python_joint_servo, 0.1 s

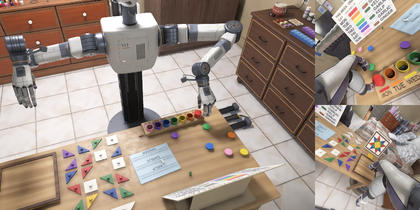R joints -40 73 83 119 89 -96 12, 354 -494 278, 0 0 -100, 100 0 0, 96, tips 15 -12 123, 21 106 124, 4 106 125, -13 107 122, -28 104 102. L joints 109 75 -122 134 -132 63 -105, 460 288 76, 0 0 -100, -100 -8 0, 47, tips 15 -16 124, 24 -78 125, 6 -78 125, -10 -41 61, -22 -41 55. Torso joints 579. Base. Camera 1266 -197 1025, -68 20 -71, 27 96 1
right.servo_j([-0.695, 1.270, 1.442, 2.079, 1.557, -1.683, 0.212])
right.gripper.move(0.096)
right.move_thumb(0.015, -0.012, 0.123)
right.move_index(0.021, 0.106, 0.124)
right.move_middle(0.004, 0.106, 0.125)
right.move_ring(-0.013, 0.107, 0.122)
right.move_little(-0.028, 0.104, 0.102)
left.servo_j([1.906, 1.305, -2.124, 2.330, -2.306, 1.103, -1.828])
left.gripper.move(0.047)
left.move_thumb(0.015, -0.016, 0.124)
left.move_index(0.024, -0.078, 0.125)
left.move_middle(0.006, -0.078, 0.125)
left.move_ring(-0.010, -0.041, 0.061)
left.move_little(-0.022, -0.041, 0.055)
torso.move(0.579)
base.move(0.000, 0.000, 0.000)

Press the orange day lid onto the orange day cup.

right.servo_j([-0.696, 1.271, 1.441, 2.078, 1.556, -1.682, 0.211])
left.servo_j([1.930, 1.287, -2.121, 2.141, -2.193, 1.000, -1.995])
left.move_ring(-0.010, -0.041, 0.063)
left.move_little(-0.021, -0.040, 0.058)
